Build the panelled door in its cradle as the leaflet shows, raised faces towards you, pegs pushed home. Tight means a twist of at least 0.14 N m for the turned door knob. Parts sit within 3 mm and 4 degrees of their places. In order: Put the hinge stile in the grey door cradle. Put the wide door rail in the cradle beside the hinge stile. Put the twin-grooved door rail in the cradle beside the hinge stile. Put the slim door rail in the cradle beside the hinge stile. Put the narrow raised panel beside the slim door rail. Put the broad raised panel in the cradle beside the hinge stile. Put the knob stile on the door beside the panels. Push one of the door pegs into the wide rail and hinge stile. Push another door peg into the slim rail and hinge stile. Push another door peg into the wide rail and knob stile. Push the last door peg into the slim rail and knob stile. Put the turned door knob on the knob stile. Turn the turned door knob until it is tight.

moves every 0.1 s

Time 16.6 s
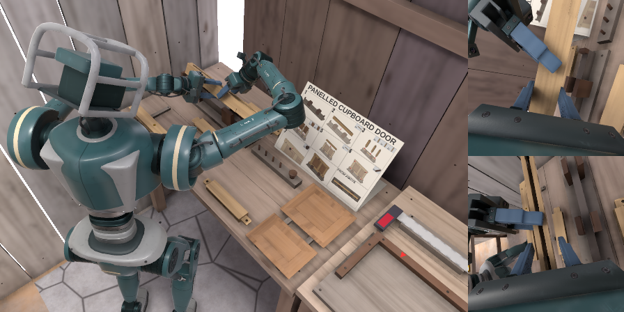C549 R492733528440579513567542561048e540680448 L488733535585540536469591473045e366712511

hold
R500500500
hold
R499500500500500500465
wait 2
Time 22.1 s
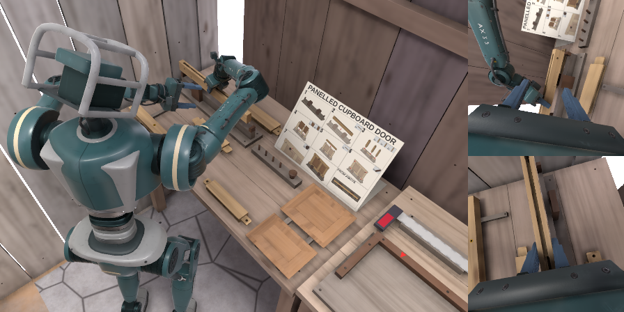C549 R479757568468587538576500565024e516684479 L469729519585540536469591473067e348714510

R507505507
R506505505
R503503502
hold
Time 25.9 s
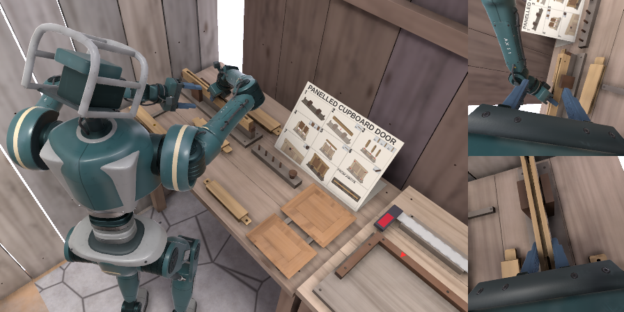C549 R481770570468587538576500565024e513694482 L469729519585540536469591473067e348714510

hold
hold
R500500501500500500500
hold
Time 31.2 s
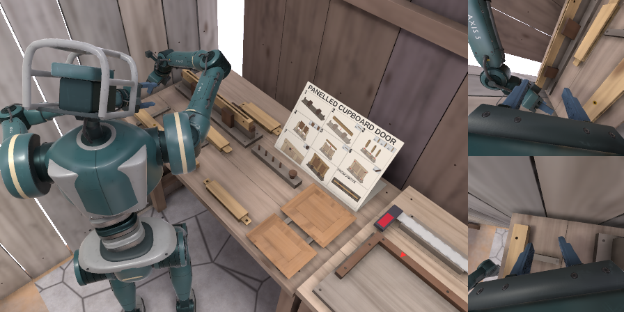C549 R414764575457587524547499588049e486690512 L426739533565540564481591463067e317723479

R500518500e500519500 L500518501e500519500
R500510500e500513499 L500510500e500511501
hold
hold
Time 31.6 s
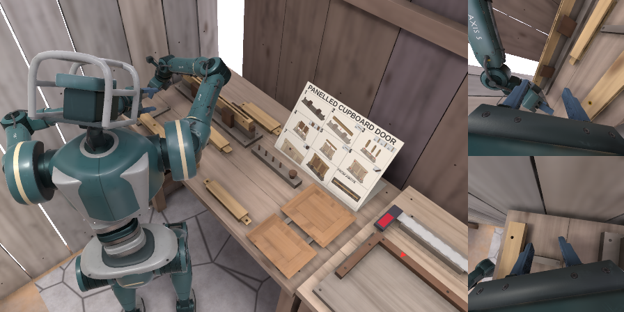C549 R414769575457587524547499588049e486695512 L426744533565540564481591463067e317728480

hold
hold
R507497502500501500533
R517492504501502500500
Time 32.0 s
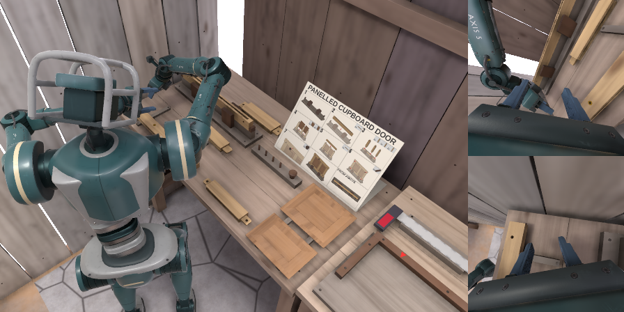C549 R415768576458587524547499588053e487695512 L426743533565540564481591463067e317728480

R531485508501503500500
R544480511501504500500
R552476512502505500500
R555476511502505500500
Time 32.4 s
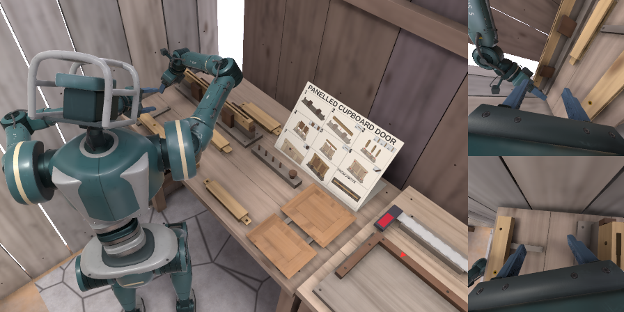C549 R432760580459587528552497585082e498693507 L426743533565540564481591463067e317728480

R556478509502505500500
R558481508502505500500
R559484505501505501500
R560488502501506501500
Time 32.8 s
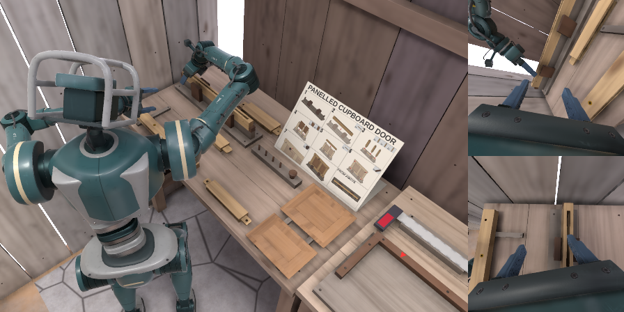C549 R453752583460586533557495582082e512693499 L426743533565540564481591463067e317728480

R560493498501506501500
R560497495501505501500
R559501492501505502500
R558506489502506502500
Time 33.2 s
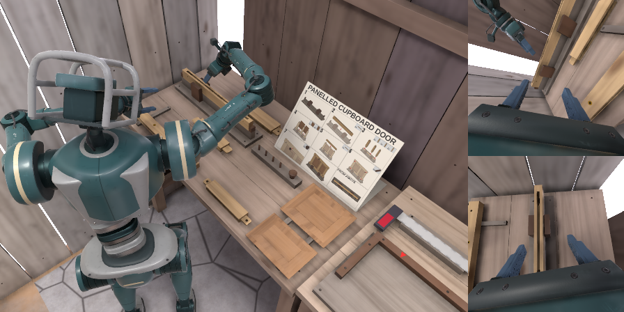C549 R482750581461584538565495576082e524697488 L426743533565540564481591463067e317728480

R557512485502506503500
R554518483501505503500
R551524480501505504500
R548528478501505504500
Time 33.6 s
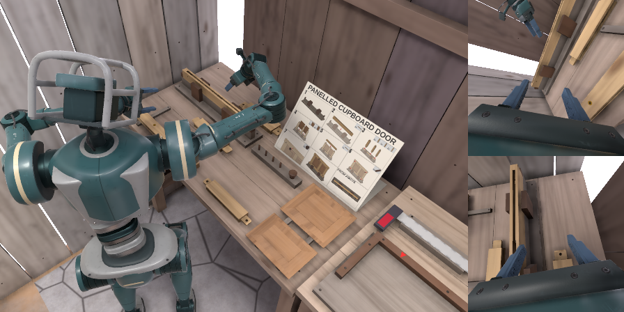C549 R505757574460581543571497571082e534704476 L426743533565540564481591463067e317728480

R545530477501505504500
R540529479501504503500
R529523484500503502500
R518515489500502502500
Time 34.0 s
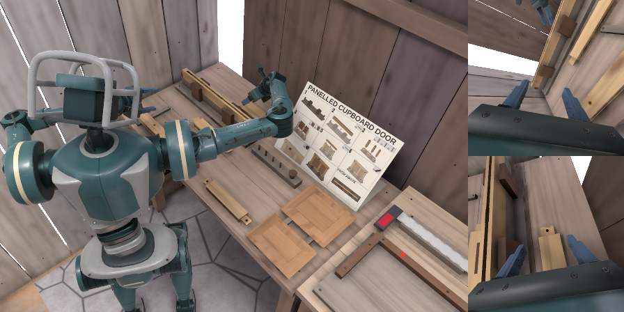C549 R522769565459578547575500566082e538710467 L426743533565540564481591463067e317728480

R508507495
hold
R500500500
hold
R500501500
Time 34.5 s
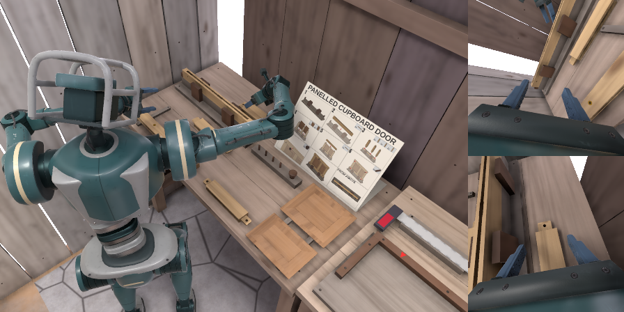C549 R524770564459578547575500566082e539710466 L426743533565540564481591463067e317728480

R500506500
R500513500
R500520500
R500525501
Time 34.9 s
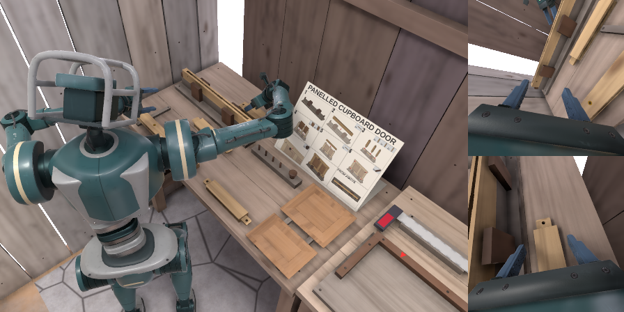C549 R524777564459578547575501566082e538711467 L426743533565540564481591463067e317728480

R501526500
R501525500
R501518500
R500510500
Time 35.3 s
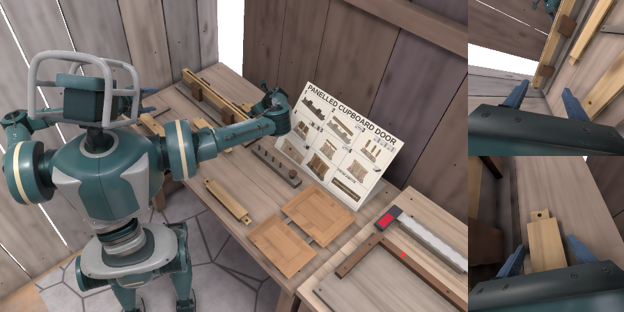C549 R524786564458578547575501566082e537712471 L426744533565540564481591463067e317728480

R500504500
hold
hold
hold
R499500500500500499467
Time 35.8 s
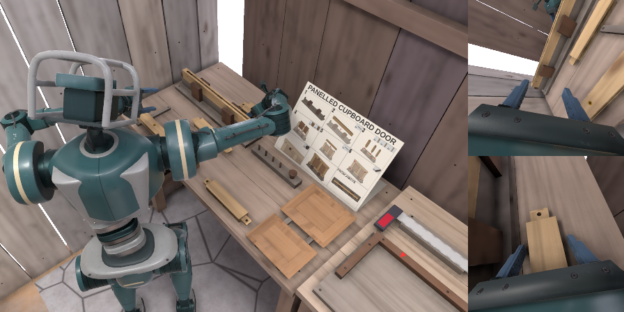C549 R524786565459578547575500566082e537713471 L426743533565540564481591463067e317728480

hold
hold
hold
hold
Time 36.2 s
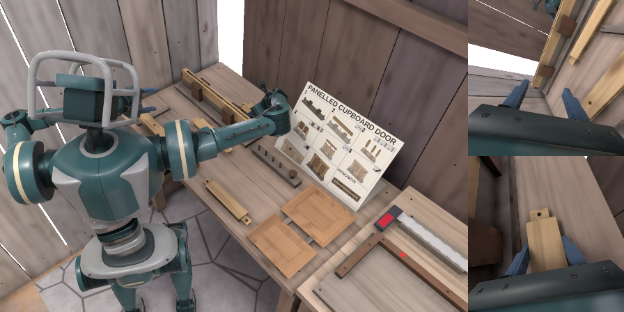C549 R524786565459578547575500566060e537712471 L426743533565540564481591463067e317728480

hold
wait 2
R501495500
R500489500
R499478500500499498500
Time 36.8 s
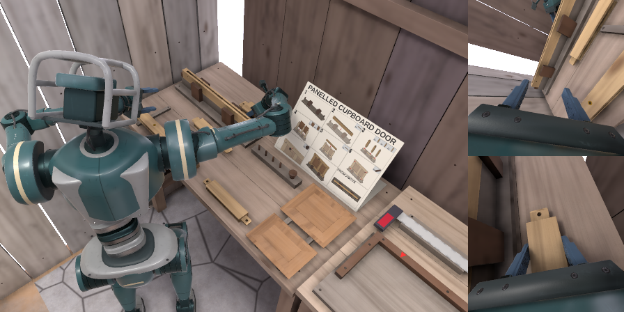C549 R524785564459578547575500566060e537712470 L426744533565540564481591463067e317728480

R498470500499498496500
R498464501499496493500
R497462501498493490500
R496460501497491486500
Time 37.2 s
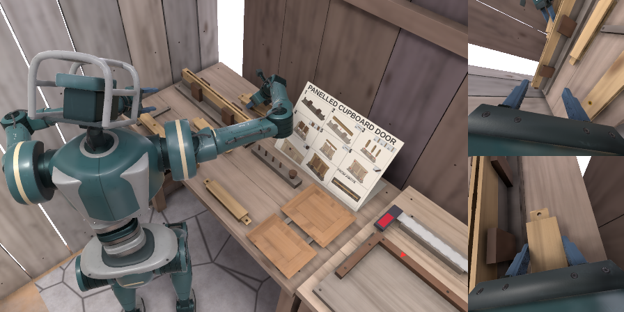C549 R523773564463582545572495569060e538710467 L426743533565540564481591463067e317728480

R496459502497489483500
R496458503497488480500
R495457503496487478500e492483514
R495456503496487477500e490479518
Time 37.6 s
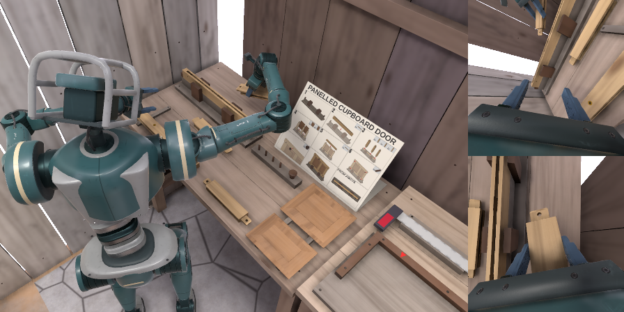C549 R522753565483592535555479581060e536705471 L426744533565540564481591463067e317728480

R495456503496486477500
R495458503496486478500
R493459504496486478500
R489463507497487478500
